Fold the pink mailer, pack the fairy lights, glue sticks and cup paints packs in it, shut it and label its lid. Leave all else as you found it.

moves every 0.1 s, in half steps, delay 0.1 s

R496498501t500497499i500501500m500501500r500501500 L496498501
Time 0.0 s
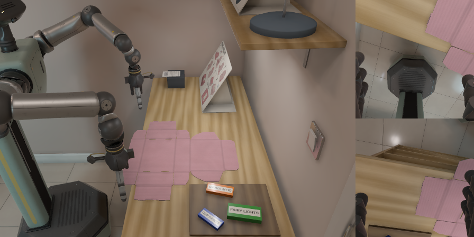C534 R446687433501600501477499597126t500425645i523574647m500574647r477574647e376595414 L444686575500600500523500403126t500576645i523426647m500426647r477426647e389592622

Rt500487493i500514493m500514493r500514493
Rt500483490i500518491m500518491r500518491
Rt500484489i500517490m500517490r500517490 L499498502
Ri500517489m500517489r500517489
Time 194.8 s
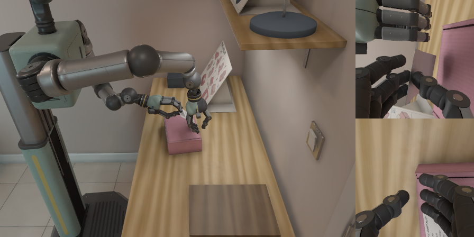C534 R518689514514599502402514486013t500483645i523515647m500515646r477515646e472584456 L496679530594533490466594495000t500504644i523479646m500488648r477487647e393684597

L504498506486512499500t500505501
L505500508482514497500t500506500m500501499
L503504508484512497500t500504498
L498510504490508499500t500503498
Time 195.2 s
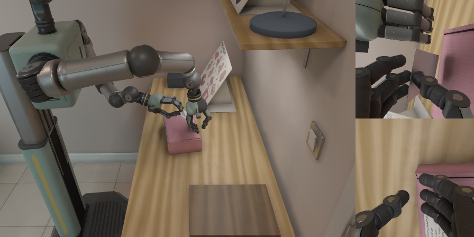C534 R518689514514599502402514486013t500483645i523515647m500515646r477515646e472584456 L497679531593531481467594489000t500506644i523479646m500489647r477487647e393681607

L492516499494504500500t500501498
L484520497498502502500t500500499
L478520496t500497500
L476518496500500502500t500494500e492500503
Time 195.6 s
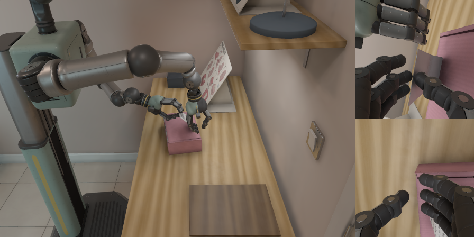C534 R518689514514599502402514486013t500483645i523515647m500515646r477515646e472584456 L496682531592530476466593485002t500508642i523479646m500489647r477487647e391679613

L476518496500500502500t500494500
L478520496500500504500t500494500
L480522496500500504500
L482520497500500504500t500499501
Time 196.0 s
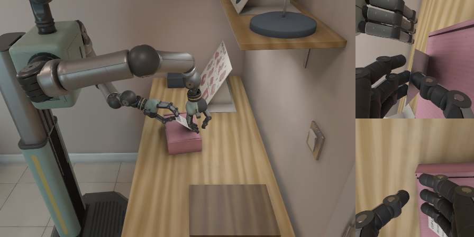C534 R518689514514599502402514486013t500483645i523515647m500515646r477515646e472584456 L491687531592532476464592485000t500504642i523479646m500488647r477487647e388679614

L482520497500500504500t500503502m500501499
L484520497500500504500t500507502
L486520497t500508502
L490512497500500502500t500506500
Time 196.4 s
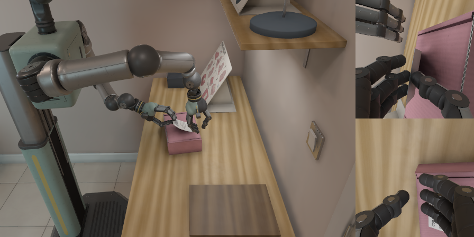C534 R518689514514599502402514486013t500483645i523515647m500515646r477515646e472584456 L488692530591534476461591485000t500505644i523479646m500488647r477487647e385679614

Lt500505499
L498498500t500501498
Lt500498497
Lt500493497
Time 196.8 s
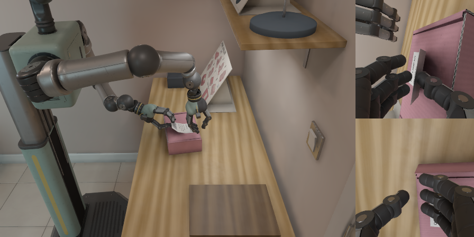C534 R518689514514599502402514486013t500483645i523515647m500515646r477515646e472584456 L487694530590535476461591485005t500511644i523479646m500489646r477487647e384679613

Lt500492498
Lt500494500
Lt500494500
Lt500495500
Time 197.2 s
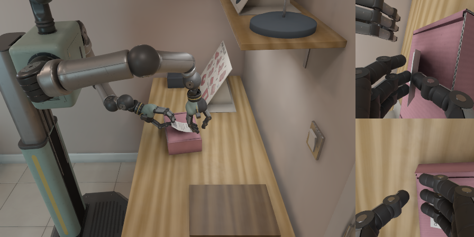C534 R518689514514599502402514486013t500483645i523515647m500515646r477515646e472584456 L487693530590535476461591485000t500504642i523479646m500489646r477487647e384679614

R498500504 Lt500497501
R488508531 Lt500502502m500501499
R477518566e503516562 Lt500507503
R474526584e500518576 Lt500509503m500501499
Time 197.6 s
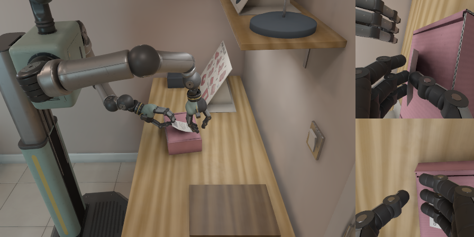C534 R518690517514599502402514486013t500483645i523515647m500515646r477515646e472585458 L487693530590535476461591485000t500502643i523479646m500487647r477487647e384679614

R474526584e498528576 Lt500507501
R482530557e498530554 Lt500505499
R490534523 Lt500502498
R498530504 Lt500499497
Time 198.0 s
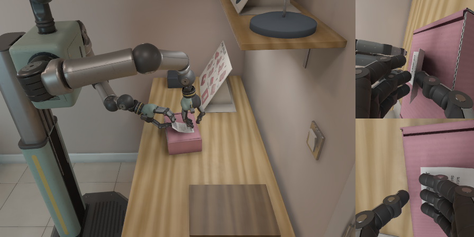C534 R513696533513599502402513486013t500483645i523515647m500515646r477515646e472590473 L487693531590535476461591485004t500510645i523479646m500488646r477487647e384679613

R496524498 Lt500495496
R498512498 Lt500492497
Lt500492498
Lt500494500
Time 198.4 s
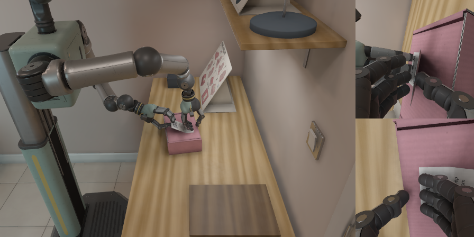C534 R512700534513599502402514486013t500483645i523514646m500514646r477513646e472592474 L487693530590535476461591485003t500508642i523479646m500488646r477487647e385679614

Rm500502501r500502501 Lt500494500
Ri500502501r500503502
Lt500513502i500506500m500498501r500498500
Rm500502502 Lt500520502i500502500m500494501r500495500
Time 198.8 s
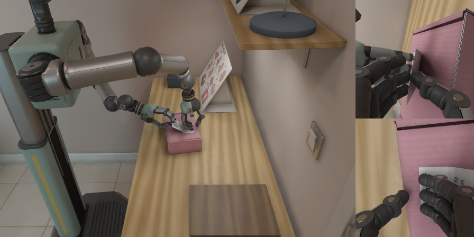C534 R512700534513599502402513486013t500483645i523514646m500514646r477514646e472593474 L487694530590535476461591485000t500504643i523479646m500487646r477487647e385679613

Rr500504502 Lt500526501i500498500m500491500r500492500
Rm500503502 Lt500523500m500492500r500492500
Ri500503501r500504502 Lt500518499
hold
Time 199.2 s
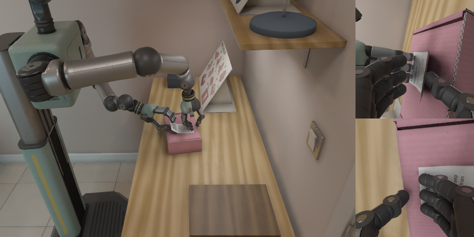C534 R512700534513599502402513486013t500483645i523514646m500514646r477514646e472593474 L486693530590535476461591485027t500525645i523480647m500480646r477481647e385679614

R498510498 Lr500499500
Rr500504502 Lt500501500
Lt500498501
Rm500504502 Lt500495501
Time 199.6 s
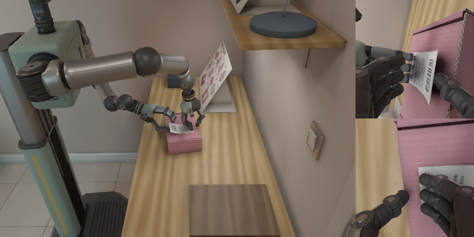C534 R512700534513599502402514486013t500483645i523515647m500514646r477514646e472593474 L486693530590535476461591485039t500534644i523478647m500478647r477478647e385679614

Lt500494501
R498510498r500505503 Lt500492501
Lt500493500
Rm500505502
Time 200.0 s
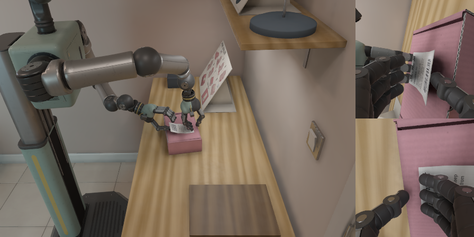C534 R512700534513599502402514486013t500483645i523515647m500514647r477514646e472593474 L486693530590535476461591485033t500529645i523478647m500478647r477478647e385679614

L498500500
Rm500505501 L490500501t500498500
Rr500505502 L480500502
L467498506
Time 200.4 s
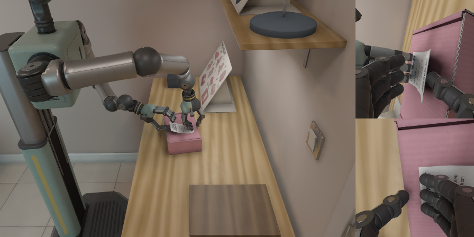C534 R512700534513599503402513486013t500483645i523515647m500514647r477515647e472593474 L486694530590535476461591485029t500525645i523478647m500478647r477478647e384679614

L460498505
L459500507
Rr500505502 L463500505
L480500502
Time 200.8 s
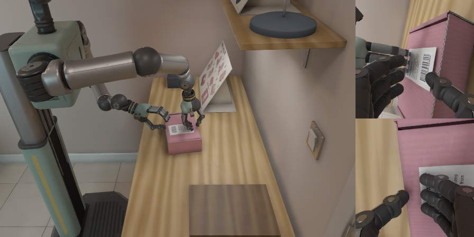C534 R512700534513599503402514486014t500483645i523516647m500515647r477515647e472593474 L478694532590535476461591485028t500524645i523478647m500478647r477478647e378679615

hold
Ri500501500r500506502
hold
hold
Rm500503502
hold
Ri500500501r500506503
L500500500
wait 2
R498494498 L491492533e501480540
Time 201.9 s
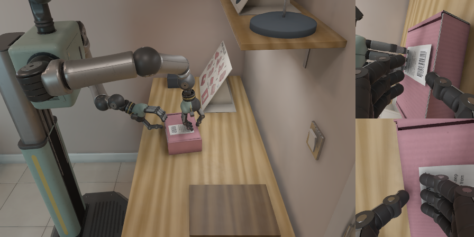C534 R512700534513599502402514486014t500483645i523515647m500515647r477515647e472593474 L476694532590535476461591485028t500524645i523478647m500478647r477478647e376678616

R494480498m500503501 L485486569e494456578
R474478496i500499499m500500499 L486480585e493438594
R456490493m500498498r500497498 L489476587
R466514493r500495498 L495476586
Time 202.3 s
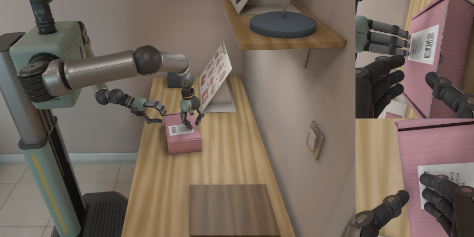C534 R511698534513599502402513486016t500483645i523516647m500518648r477520649e472590473 L474691544590535476460591485028t500524645i523478647m500478647r477478647e375670629

R486530495m500498500 L504476585
R498524498 L509476587
R502506498 L511476587
R502492498 L511474587
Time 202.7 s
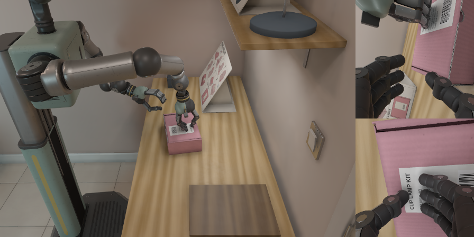C534 R506700533513599502402513486014t500483645i523514646m500515646r477514646e473592471 L474686564590535476461591485028t500524645i523478647m500478647r477478647e375650648

R498476498 L512474581
R474476494 L504484548
R455490491
R465514491 L494498498
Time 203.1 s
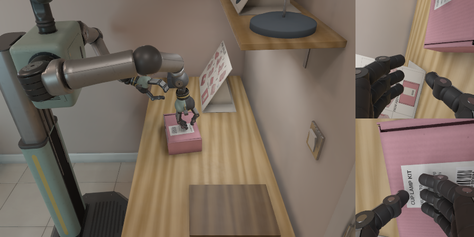C534 R504697533513599502402513486013t500483645i523514646m500515647r477515647e472589469 L477681580590535476461591485028t500524645i523478647m500478647r477478647e375630659

R486530495
R498524498
R500506500r500501500
R502490500m500501500
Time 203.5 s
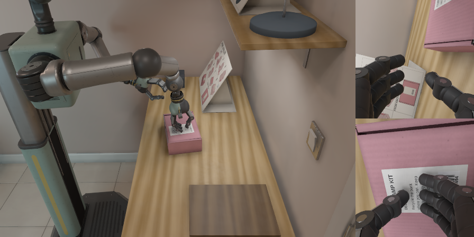C534 R500701532513599502402513486013t500483645i523515646m500514646r477514646e473591468 L476681580590535476461591485028t500524645i523478647m500478647r477478647e375630659

R498476498r500502501
R476476494m500501500
R454490493
R464514493r500499500e500502500
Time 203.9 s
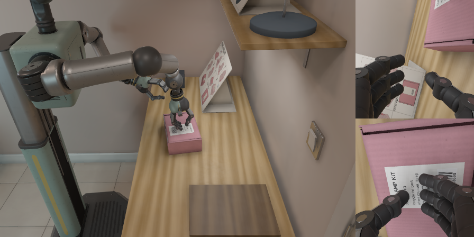C534 R498698532513599502402513486013t500483645i523515646m500515646r477515647e473589467 L477681580590535476461591485028t500524645i523478647m500478647r477478647e375630659

R486530495r500499500e501516510 L498498498
R498524498
R500506498
R500490498
